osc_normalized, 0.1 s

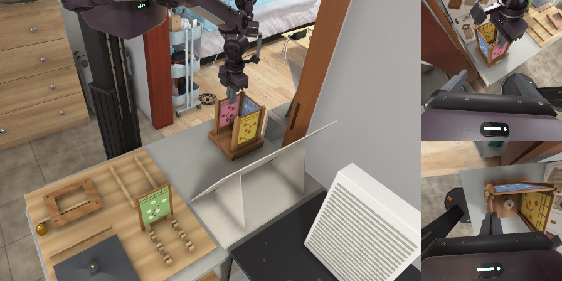R 455 35 166, 0 0 -100, 90 -44 0, 3. L 410 201 267, 29 -58 -76, -90 -44 0, 110. Base. Camera 826 -838 814, -34 66 -67, 87 49 4

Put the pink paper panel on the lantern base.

[0.000, 0.000, 0.000, 0.000, 0.000, 0.000, 0.60, 0.000, 0.000, 0.000, 0.000, 0.000, 0.000, -1.00, 0.000, 0.000, 0.000]
